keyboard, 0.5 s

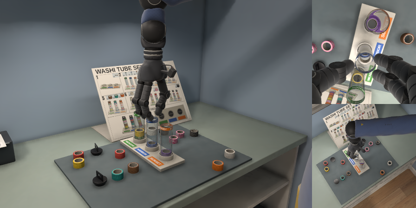R -8 286 843, 0 100 0, -67 0 -74, 32, tips 0 -28 176, 15 26 178, -15 26 178. Base. Camera 442, 0 29 96, 100 -1 0

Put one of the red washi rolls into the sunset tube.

> a11 r8 s4 z9 thumb 0 -2 0 index 0 2 0 middle 0 2 0
